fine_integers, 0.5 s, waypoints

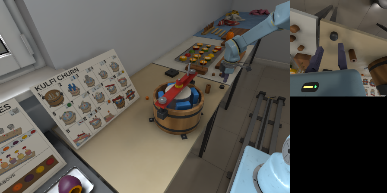R 379 -455 66, 0 0 -100, -50 86 0, 41. Base. Camera 243 393 564, 52 -59 -62, -78 -62 -6
37904,-45506,6637,-8161,30303,-22,4094,0,0,0

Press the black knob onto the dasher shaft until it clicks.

37849,-45451,2513,-8158,30303,-27,4094,7,-21,1
